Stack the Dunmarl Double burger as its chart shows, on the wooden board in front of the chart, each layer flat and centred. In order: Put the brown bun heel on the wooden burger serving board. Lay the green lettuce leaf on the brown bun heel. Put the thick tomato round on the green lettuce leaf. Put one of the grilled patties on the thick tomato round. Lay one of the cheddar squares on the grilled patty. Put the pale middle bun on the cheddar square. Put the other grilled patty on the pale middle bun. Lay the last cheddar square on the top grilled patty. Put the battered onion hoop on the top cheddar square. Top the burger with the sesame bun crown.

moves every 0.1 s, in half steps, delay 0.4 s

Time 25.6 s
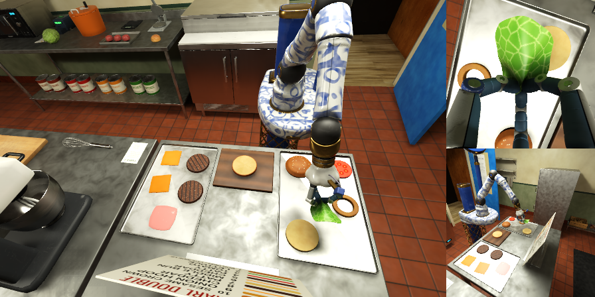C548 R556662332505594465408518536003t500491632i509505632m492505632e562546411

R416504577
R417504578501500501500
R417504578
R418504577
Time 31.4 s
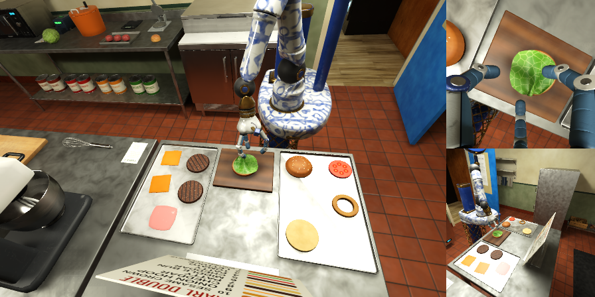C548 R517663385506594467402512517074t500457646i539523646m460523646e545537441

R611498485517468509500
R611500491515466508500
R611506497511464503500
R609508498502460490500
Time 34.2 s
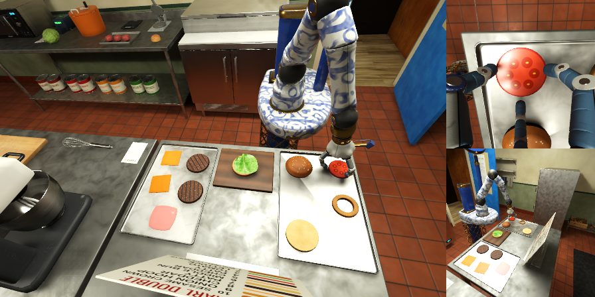C548 R596682374519598496434510425076t500454647i540523647m460523646e564548409

hold
hold
R503498500
R506494500
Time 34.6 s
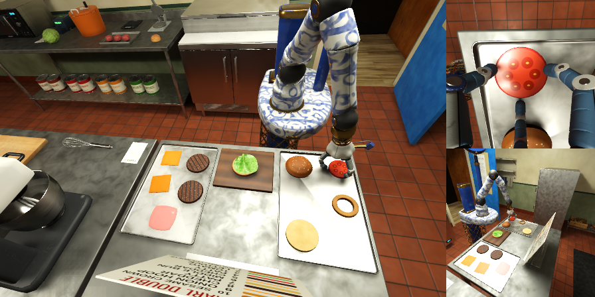C548 R596682374518598496434509425076t500454647i540523647m460523646e565548409

R507496499m499501501
R509498498m501500500
R509498498m501500500
R509500498
R507502499501500501500
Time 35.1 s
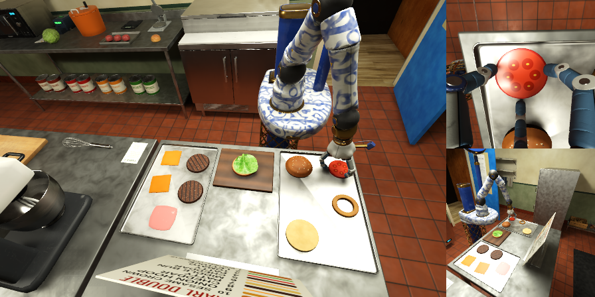C548 R597681374519598496434509425077t500454647i540523647m460523647e565548409

R506506497501500504500
R504504499
R504502502499500499500
R501498501498500486500m500499500
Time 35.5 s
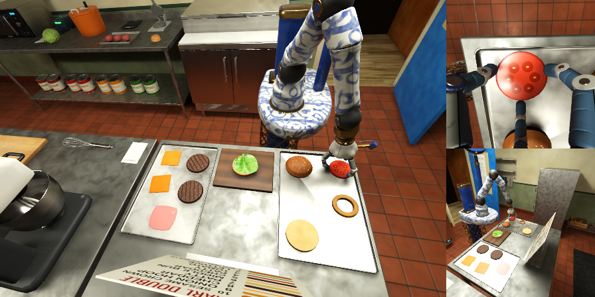C548 R599681374519598496434509425077t500454647i540523647m460524647e567548409

R496494501496500474500
R492492500493500469500m501498500
R493492501493500466500
R493490501493500466500
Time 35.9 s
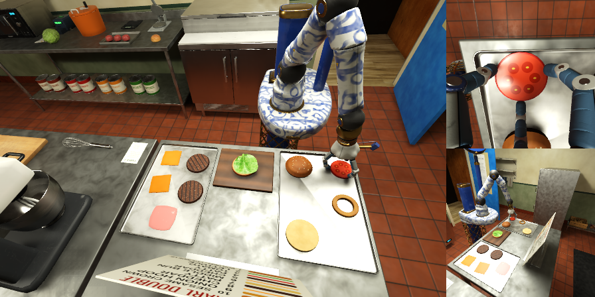C548 R600682374519598496434509425077t500454647i540523647m460524647e565548408

R492490500492500464500
R489490499492500464500
R489490499493500466500
R490492501493500466500
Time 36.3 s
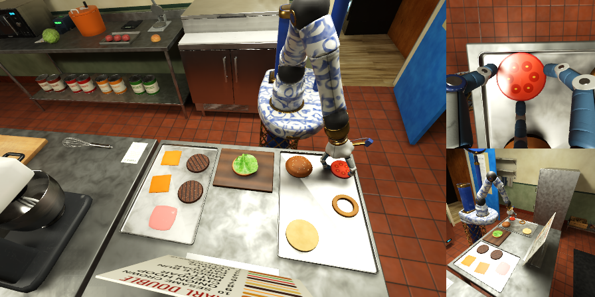C548 R599680374539592492437520425076t500454647i540523647m460523646e541552406

R490492501493500466500m502499500
R487488501493500466500
R490486501492500467500m502498500
R493482501493500471500
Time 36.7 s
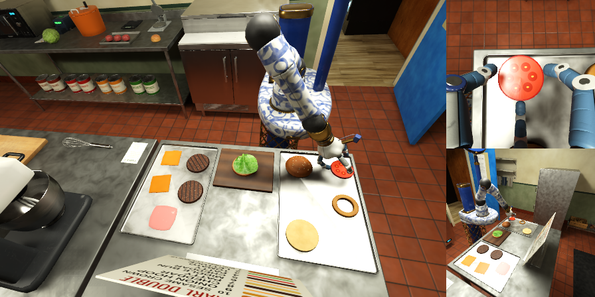C548 R598677374560579487444531423077t500454647i540523647m459523647e512567408

R494478500496500474500m503498500
R500476500497500479500
R503472500497500484500
R510472499498500489500
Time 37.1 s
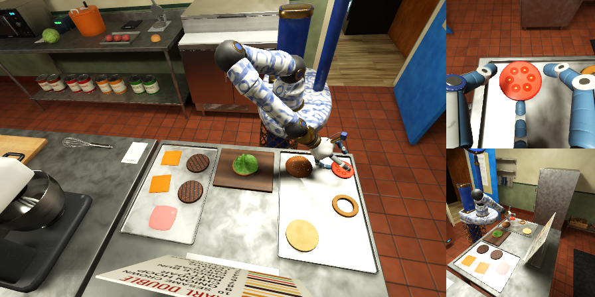C548 R596674374577562483452539421077t500454647i540523647m459523647e492585417

R514470498498500489500m502500500
R517472495499500490500m501500500
R521474497499500493500
R524480497
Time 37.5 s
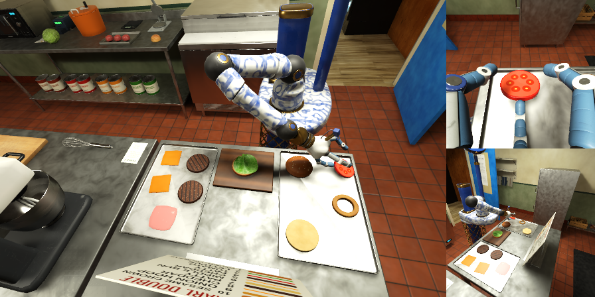C548 R596668374584550482457543420075t500454647i540523647m461522647e486591423

R523486495m499501501
R520494495m498501500
R516500497
R509508498501500501500
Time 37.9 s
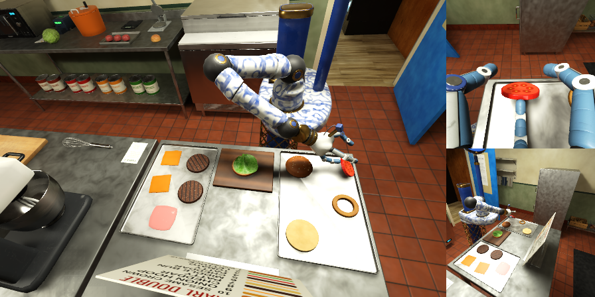C548 R600662373587546481460544420075t500454647i540523647m462522646e486592422

R501514499500500503500
R500510500500500503500
hold
hold
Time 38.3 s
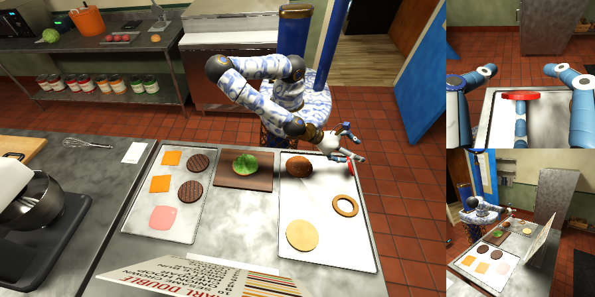C548 R604661373587545481460544420076t500454647i540523647m461523647e488592419

R503510500501500504500
R507522499502500511500t500503499i497499499m502499499
R509528498502500514500t500508493i493496492m507496493
R509528498503500516500t500511490i490494488m510494489
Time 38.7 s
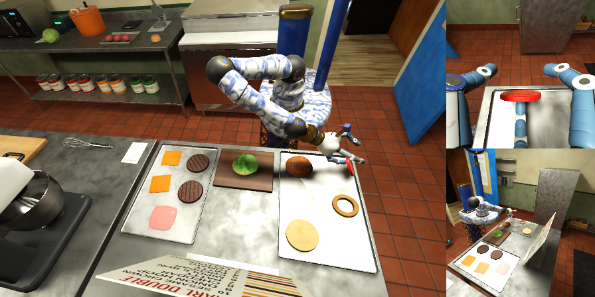C548 R604663373586547482459544420076t500454647i540523647m460523646e488592418

R504528499503502516500t500512488i490494488m511494488
R503528500505500517500t500509495i499499500m502499500
R501522501503500519500t500501501i498499501m502499501
R501516499503500519500t500496502i497498497m503498497
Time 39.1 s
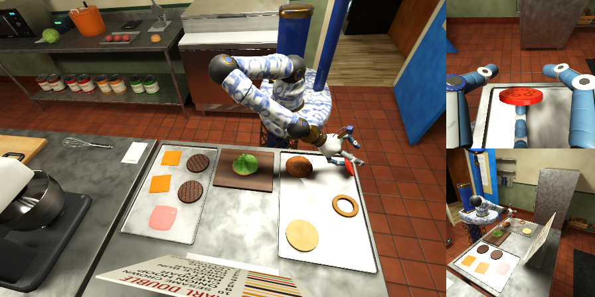C548 R605668372583554482456542421065t500459643i535520643m465520643e493588412

R500512500503500516500t500502496i498499494m502499494
R497508500502500511500t500503495i498499496m501499495
Rt500504496i498499499m502499498
R499502501m503498500
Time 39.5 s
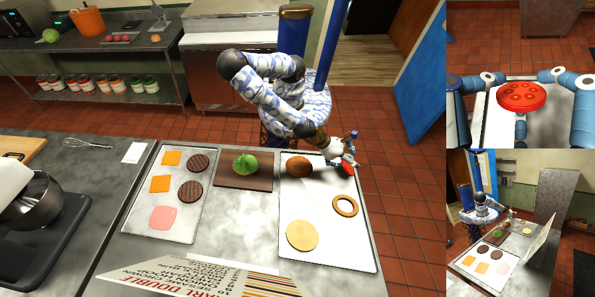C548 R605673372575564484451538422051t500468637i529517638m470517638e502579407

Rt500501500
Rt500502500i496498500m504497500
Ri496498500m505497500
Rt500505500i496498500
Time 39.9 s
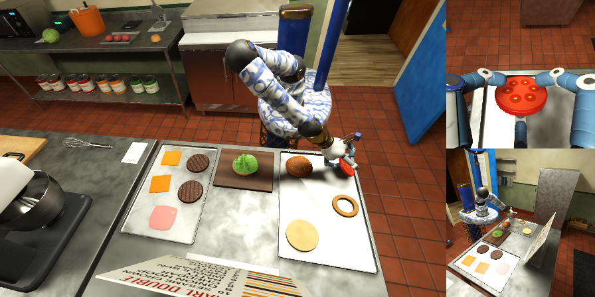C548 R605675372571569485448536422044t500470633i526515633m473516633e506576405

Rt500505500i496497500m505498500
Ri496497500m505498500
Rt500503500i496497500m505497500
Rt500503500i495498500m505497500
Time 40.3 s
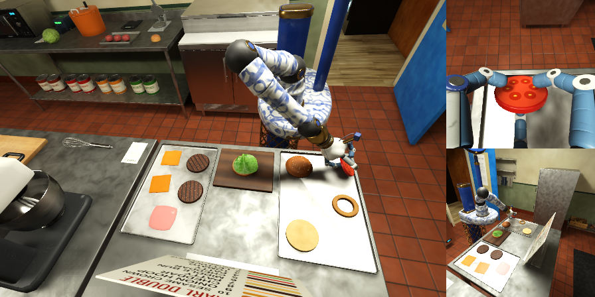C548 R605675372571569485448536422037t500472633i522513633m478513633e506576405

Rt500504500i495498500m505497500
Rt500504500i495498500m505497500
Rt500504500i496497500m505497499
Rt500504500i496497500m505497499
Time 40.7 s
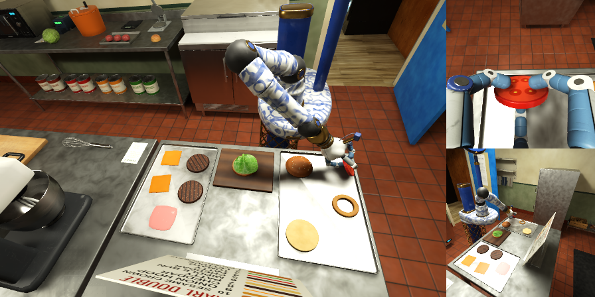C548 R605675372571569485448536422026t500477633i518510633m483510633e506576405

Rt500505500i495497500m506497499
Rt500505500i494498499m506497499
Rt500505500i494498499m502499499
Rt500506499i497500498
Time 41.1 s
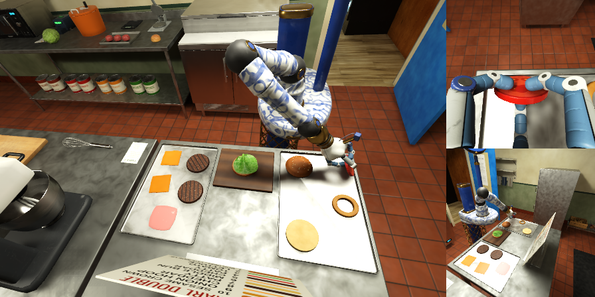C548 R605675372571569485448536422017t500481633i513507633m487508634e506576405

Rt500506499i498500498m502499497
Rt500506499
Rt500506499
Rt500501499i498500499
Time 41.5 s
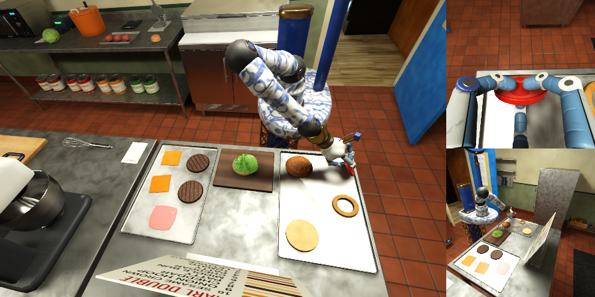C548 R605675372571569485448536422012t500486634i511505634m487507635e506576405

Rt500503497i495498497m506495496
R500492500t500503497i494497496m507495495
R496482501500500503500i494498497
R491468502501500504500m507495496
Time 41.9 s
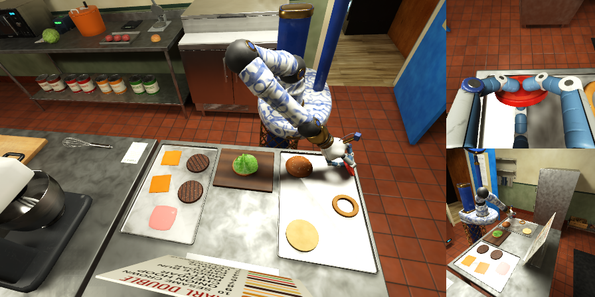C548 R605675372571569485448536422010t500491634i511505633m486509635e506576405

R489454502
R488448505
R487448504
R491460502
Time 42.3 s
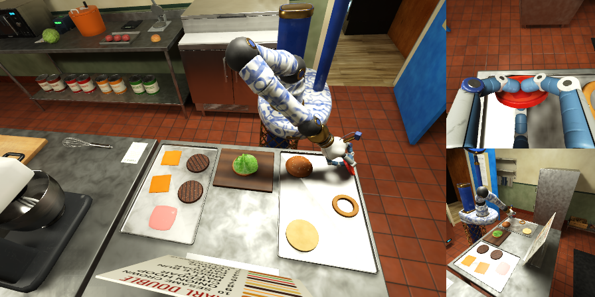C548 R604673373570570485448535423008t500491633i509504632m486509634e508571408

R496480501
hold
hold
hold
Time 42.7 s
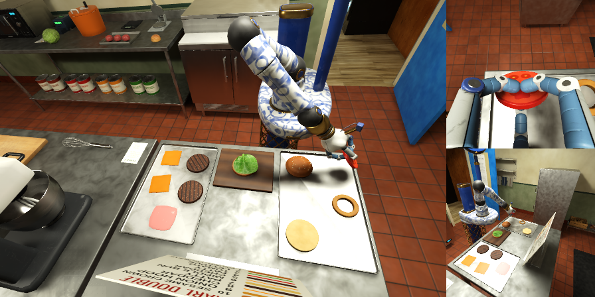C548 R601662373569571485447535423007t500491633i509503632m486509634e510561418

hold
R486498502500502500500
R470496503500504500500
R453492505500506500500
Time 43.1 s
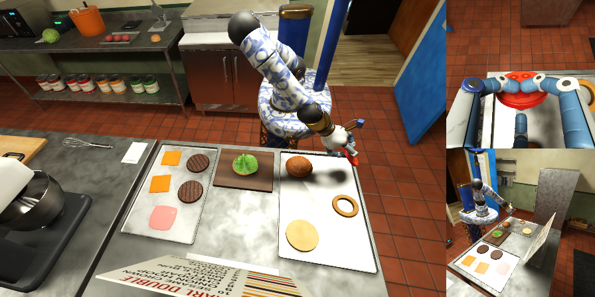C548 R601661373569571485447535423007t500491632i509503632m486509634e509561418

R442492504500508500500
R426490505500510500500
R413490509500512500500
R403490510500512500500
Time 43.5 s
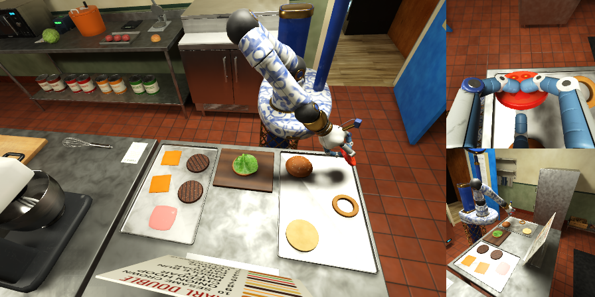C548 R597660374569571484446535424007t500491632i509503632m486509634e507560424

R399494511500514500500
R398498509500514500500e485502576
R396500508501514501500e488504567
R396500508501514501500e494502559
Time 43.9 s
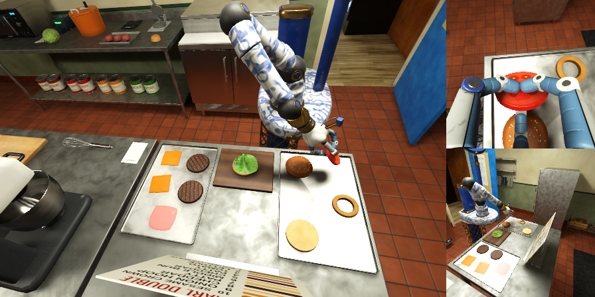C548 R580658375568570478440535428007t500491632i508503632m486509634e502559440

R396500508501514501500
R395500509500514500500
R396500508500514500500
R396500508501514501500
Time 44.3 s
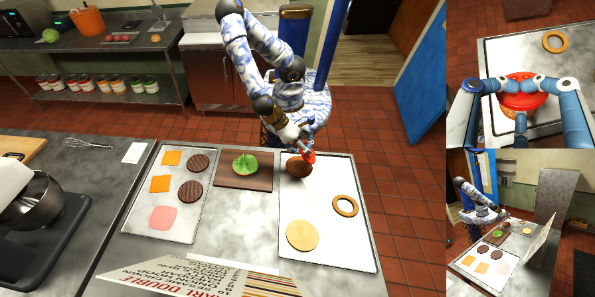C548 R558657377565570471433535435007t500491632i508503632m486509634e499559455

R396500508501514501500
R398500509500514500500
R399502508500514500500e488518522
R409514507501512501500e481526515
